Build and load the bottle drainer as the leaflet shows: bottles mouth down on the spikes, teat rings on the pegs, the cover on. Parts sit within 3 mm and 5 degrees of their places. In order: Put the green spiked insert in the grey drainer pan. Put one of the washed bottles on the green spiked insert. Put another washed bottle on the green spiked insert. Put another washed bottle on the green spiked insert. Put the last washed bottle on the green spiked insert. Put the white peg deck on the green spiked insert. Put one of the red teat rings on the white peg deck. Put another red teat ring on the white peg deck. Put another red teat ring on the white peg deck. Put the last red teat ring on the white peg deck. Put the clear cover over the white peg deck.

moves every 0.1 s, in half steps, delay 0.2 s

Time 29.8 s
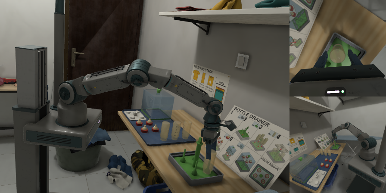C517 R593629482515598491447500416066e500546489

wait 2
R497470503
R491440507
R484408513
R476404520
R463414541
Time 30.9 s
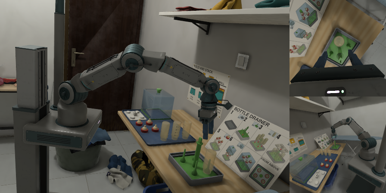C517 R584606492516598491447501415066e488526493

R454516574496470483500
R446520584498472484500
R443522591498472484500
R440524592498472484500
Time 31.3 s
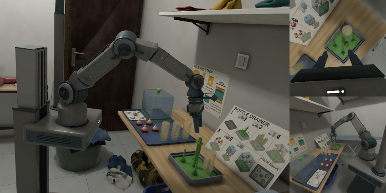C517 R575607505529595492465503406066e478515497

R439524594497472486500
R440524592497474486500
R440524592497474486500
R439524594497474486500
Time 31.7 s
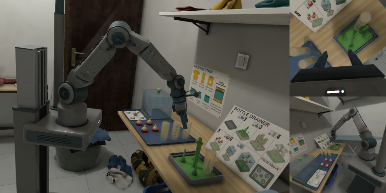C517 R562613526541591497487503401066e470507505

R442524588497474486500
R454518570498478488500e479482567
R466512551499484493500e484490548
R475510535498490495500e489494541
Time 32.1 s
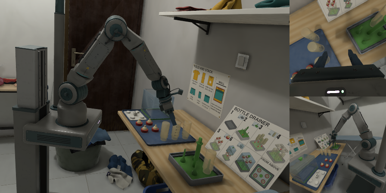C517 R551617543550586504504502400066e465502520

R475512533498490495500e489494547
R474512537498490495500e490496539
R469512543498488495500e497500507
R465514548499486493500e507502479
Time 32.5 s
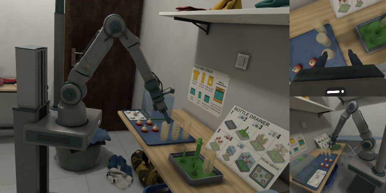C517 R546619550554584507512500401066e463501528

R473510539500488494500e509504478
R486504522
hold
hold
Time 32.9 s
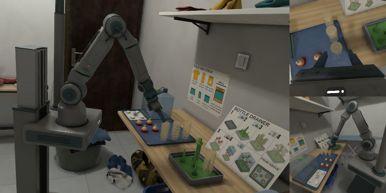C517 R541621558556582510519499402066e464502525

hold
hold
R515516500501500498500
R530532502
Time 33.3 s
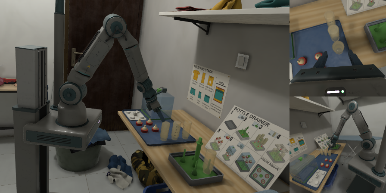C517 R541621558556582510519499402066e464502525

R538544503
R533542505
R524534506
R516524502
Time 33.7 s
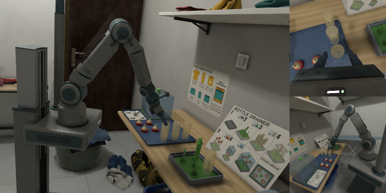C517 R547629558557582511519499402066e474508523

R509510499
R503502499
hold
R500500500
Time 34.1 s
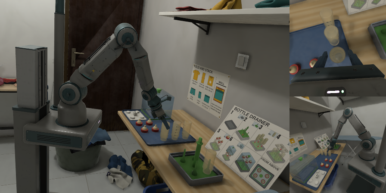C517 R549632559557581511519499402066e478511522

hold
R500500500498500499474
hold
hold
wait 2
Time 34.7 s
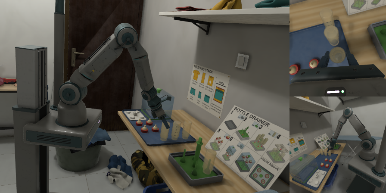C517 R549632559557581510519498402047e478511523

hold
R504470495502498501490
R511444485
R522428468500500500500
R532436455
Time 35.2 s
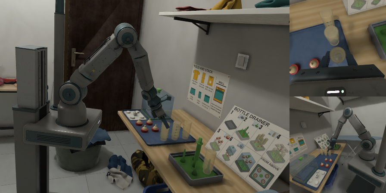C517 R550628558557581511520499402047e473507524

R532454455500506500500
R522472468500514500500e474494578
R514490478498520499500e481506592
R514490482498524499500e482512601
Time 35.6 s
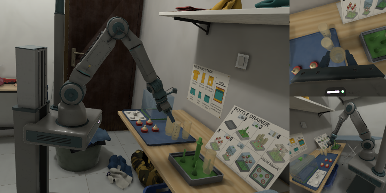C517 R555617550557582510518500402047e465503535

R513492473498530499500e483524608
R519486465498536499500e485532615
R530482450498540499500e496546609
R540476434497540501500
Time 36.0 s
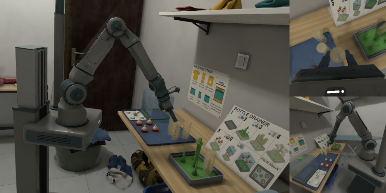C517 R558615546558582500500500400047e461507556

R547474424497540501500
R546474426498540499500
R544476430498540499500
R539478432500540500500
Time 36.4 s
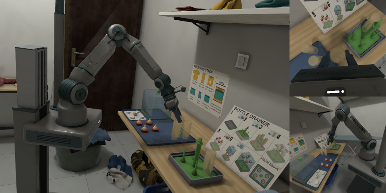C517 R566610534555582484473499404047e465519573

R533482442500540500500
R524486454500540500500
R520488463498538499500
R520490463498538499500
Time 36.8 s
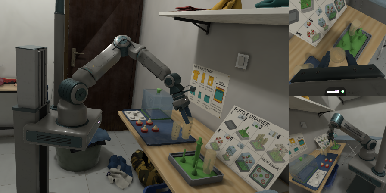C517 R574606522549582470448500414047e473532581

R526492452500534500500
R535494443500528500500
R537510442500518500500
R532524450500512500500
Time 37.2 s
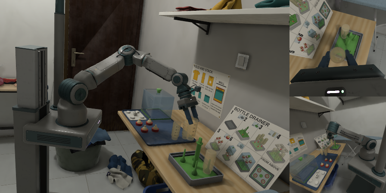C517 R580604512539582458427500431047e482544581

R519524471
hold
hold
hold
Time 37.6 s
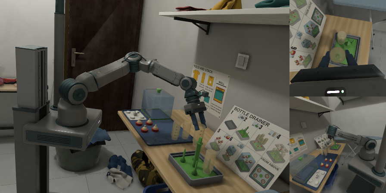C517 R584608505537582456424499435047e489549577

hold
R506518502500502500500
R512538503
R512560503
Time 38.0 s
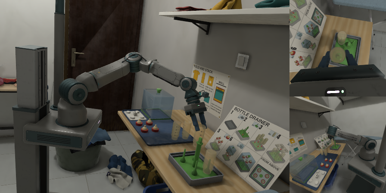C517 R584608506537582456424500435047e489549577

R506568500
R500562500500500500500
R499550502
R500528500
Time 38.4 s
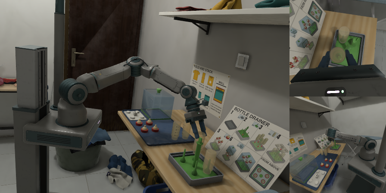C517 R586622506536582456423499436047e492556577

R500512500
hold
hold
hold
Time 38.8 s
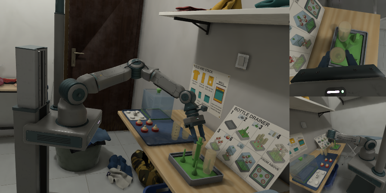C517 R586625506536582456423500436047e492558577

R498504499
R496510498
R496516500
R497516501
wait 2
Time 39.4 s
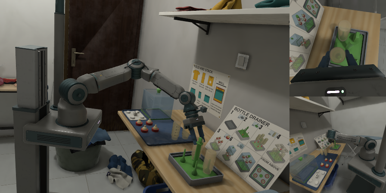C517 R586627506536582456423500436047e493558578

hold
R500500500500500500518
hold
hold
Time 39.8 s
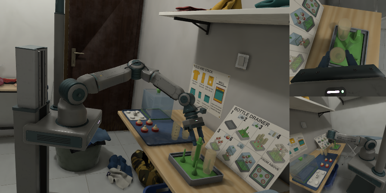C517 R585628506536582456423500436064e493559578

hold
hold
hold
R488474512
R478448528
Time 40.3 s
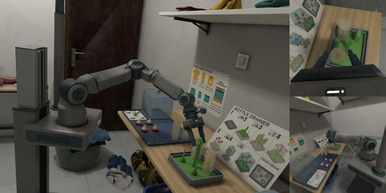C517 R586628506536582456423500436065e493559578

R466424546
R461422557
R456436570500498500500
R456456575500492500500
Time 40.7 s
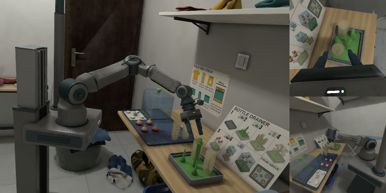C517 R578614516537582456423500436065e484551584

R467478564499480502500
R480494548500468500500
R488504538500462500500
R489506541500460500500
